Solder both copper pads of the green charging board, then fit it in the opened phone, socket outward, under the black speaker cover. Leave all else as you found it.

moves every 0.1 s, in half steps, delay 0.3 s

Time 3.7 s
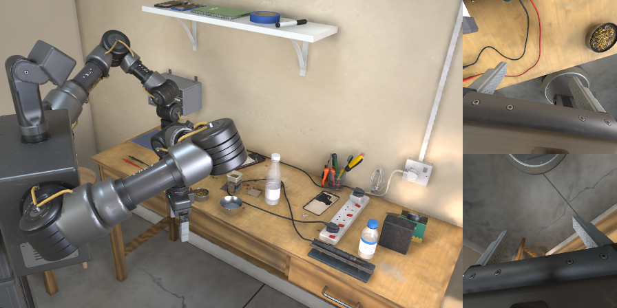C528 R468699498500600500463500593110e498605451 L447710615500600500537500407110e400600621

hold
L500490500
L500472500
L498448500
L498426498
L498416498e467460490
L500414500e466470494
L502430500e474478495
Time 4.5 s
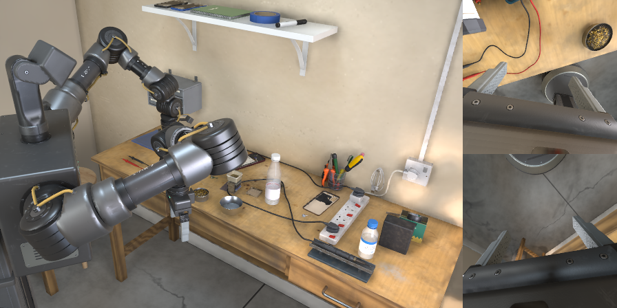C528 R468699498500600500463500593110e498605451 L447698615500600500537500407110e396594620

L502448500
L500470500
L500486500
hold
hold
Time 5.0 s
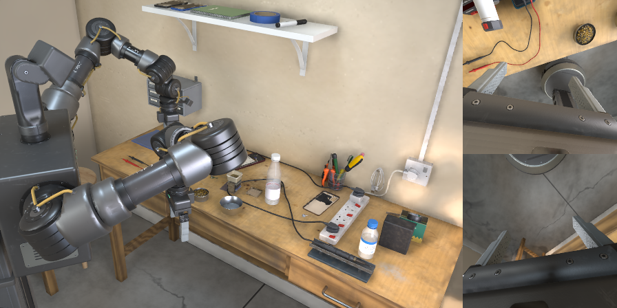C528 R468699498500600500463500593110e498605451 L447685615500600500537500407110e391588618

hold
B500500506
B500500521
L498498500 B500500538
L496500503 B500500544
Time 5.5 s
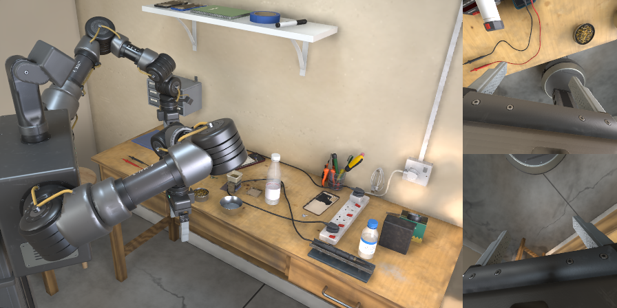C528 R468699498500600500463500593110e498605451 L447685615500600500537500407110e390588618

B500500537
B500500520
B505500511
B514500516
B525501532
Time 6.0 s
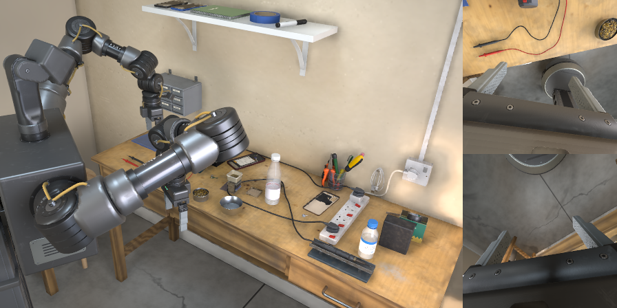C528 R464699510500600500452500588110e500605467 L428685624500600500549499413110e372588619

B534501548
R499502510 B543502559
L498502504 B549503568
L498500500 B553504573
B555504575
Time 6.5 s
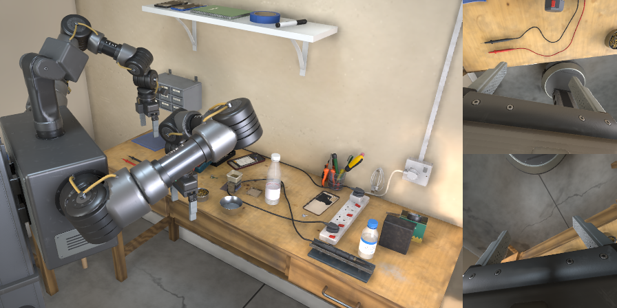C528 R470699528500600500441500581110e511605490 L421685636500600500559500420110e365588625

B554504573
B551503570
B547503563
L500498498 B539502553
B531502543
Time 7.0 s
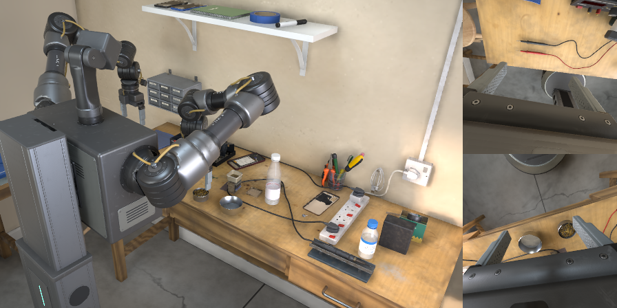C528 R475699569500600500422500562110e525605543 L399685659500600500579500438110e348588633

B520501528
L500496496 B510501513
R501498494 L502496496
hold
R502498496 L502498496
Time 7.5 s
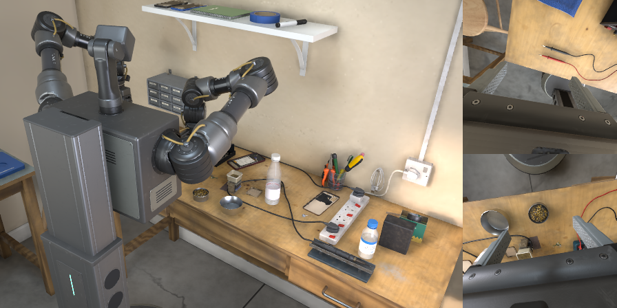C528 R473699590500600500414500551110e526605570 L385685669500600500586500450110e339588636

hold
hold
hold
hold
R520502488500508500493 B500500500
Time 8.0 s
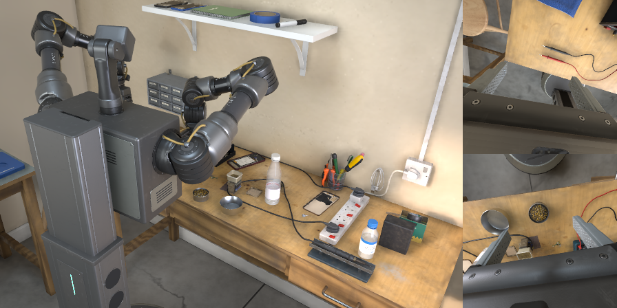C528 R474699589500600500414500551110e526605570 L386685669500600500586500449110e339588636

R541506481500516500479
R566512468500526500500
R586514458500532500484
R599516449500538500500
R603516446500540500484
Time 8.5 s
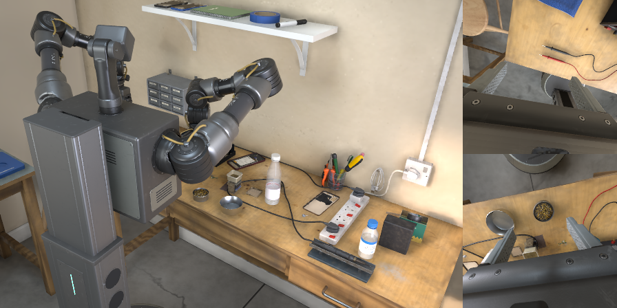C528 R483700585500600500421500561082e533606566 L386685669500600500586500449110e339588636

R605518446500542500500e585516410
R607518446500542500484e580516401
R607516446500542500500e571516396
R607516446500540500484
R605516448500540500500
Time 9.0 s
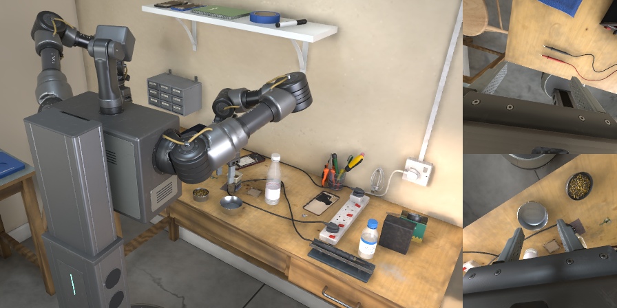C528 R506704573500600500444499583045e554610545 L386685669500600500586500449110e339588636

R605518448498542498486
R603518448498542498500
R603518448500540500491
R603516448500540500500e523522392
R607516446500542498495
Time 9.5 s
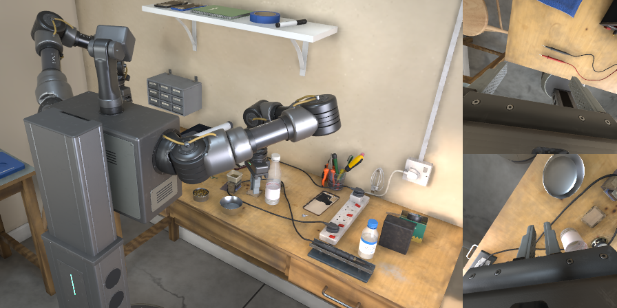C528 R532709560500600500477500597015e569617517 L386685669500600500586500449110e339588636

R607516448500542498500
R605518448500542500500
R605518446500542500500
R605516446500542498500
R605516448498540498500
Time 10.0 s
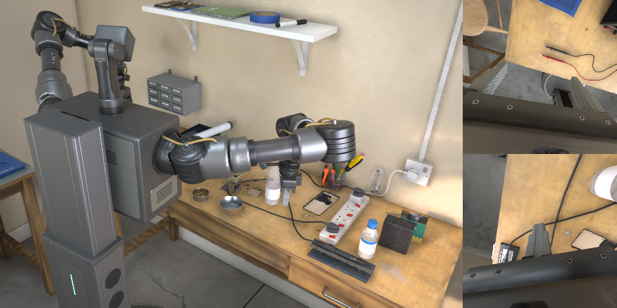C528 R558713547499600500512500599000e573624491 L386685669500600500586500449110e339588636

R605516450498540498500e495510457
R598516453500538498500
R592514457500536498500
R571510466500528498500
R549506478500518498500
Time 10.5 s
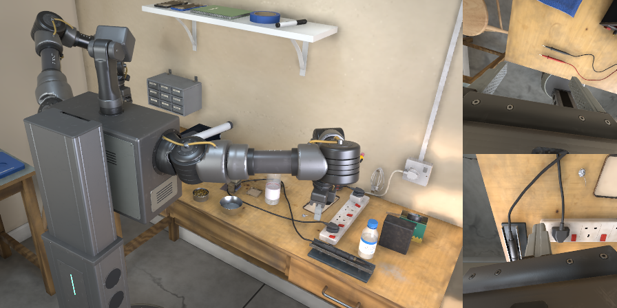C528 R584717533499600500546500589000e572629478 L386685669500600500586500449110e339588636

R525502491500510498500
hold
hold
hold
hold
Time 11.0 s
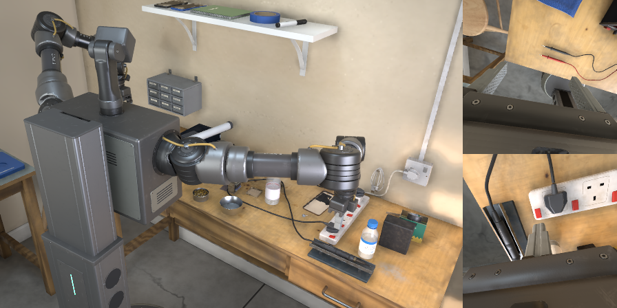C528 R595719528500600500559500581000e571631475 L386685669500600500586500449110e339588636

R500520498
R498540496
R497550494
R498546496
R498538498
R500530500
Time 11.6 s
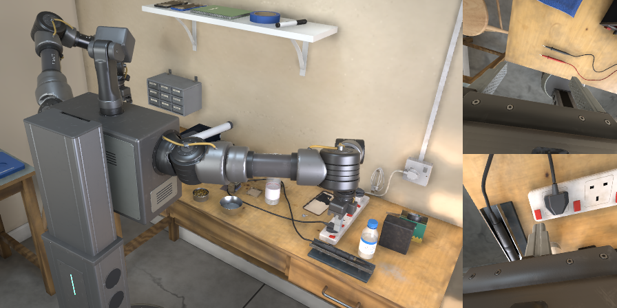C528 R595724527500600500559500581000e572633476 L386685669500600500586500449110e339588636

R498518502
hold
hold
hold
R498502502
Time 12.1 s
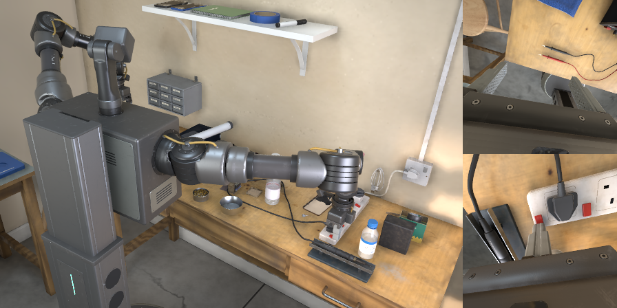C528 R595730527501600500559499581000e572635477 L386685668500600500586500449110e339588636

R498488502
R498472502
R498458500
R498460500
R500470498
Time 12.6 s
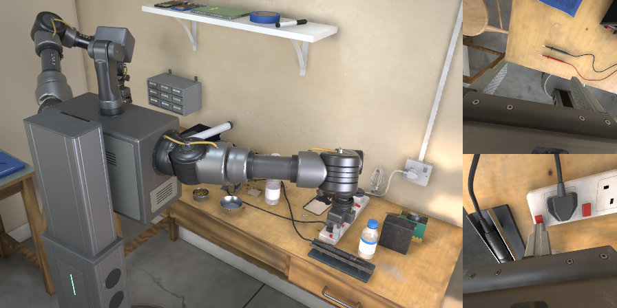C528 R595728527500600500559500581000e572634476 L386685669500600500586500449110e339588636

R502484500
hold
hold
hold
Re500492504 Le500496502
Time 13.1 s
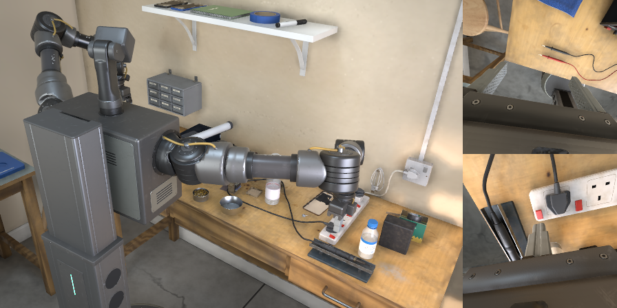C528 R595722527500600500559500581000e571632475 L386685669500600500586500449110e339588636

R498492500e500484504 L500492500e500488502
R500478500e500472502 L500478500e500476502
R500462498e500464500 L500462500e500462500
R500448498e500454500 L500446500e500452498
R498444500e500452500 L500442500e500448496
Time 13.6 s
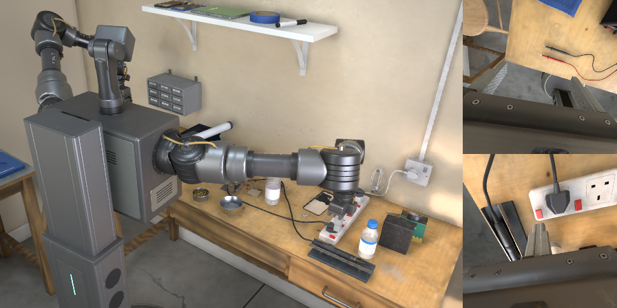C528 R595720527500600500559500581000e572630475 L386684669500600500586500449110e339586636

R498448500e500454500 L500448500e498450496
R500454500e500456500 L500456500e500456500
R500456500e500456502 L500456500e500456500
R500458500e500456502 L498458500e500458500
R500458500e500458502 L498458500e500458500
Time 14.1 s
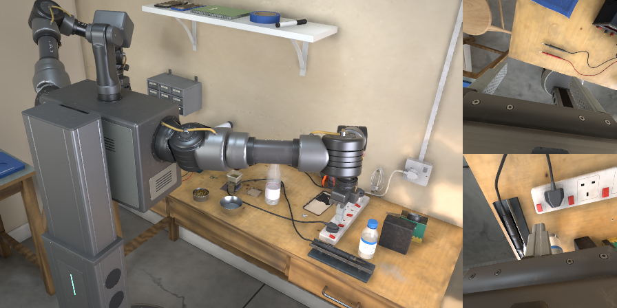C528 R595708527500600500559500581000e571618475 L386671669500600500586500449110e339574636

R500460500e500458502 L500460500e500460502
R500468500e502460504 L500468500e501462506
R500484500e501476506 L500484500
hold
R500500500
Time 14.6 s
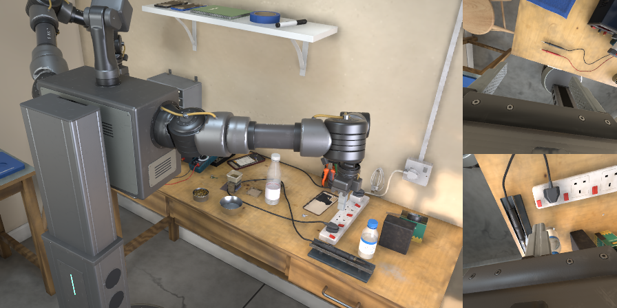C528 R595697527500600500559500581000e571607475 L386660669500600500586500449110e339564636

hold
hold
hold
R479500506502504500500
R458500515502508500510 L500500500
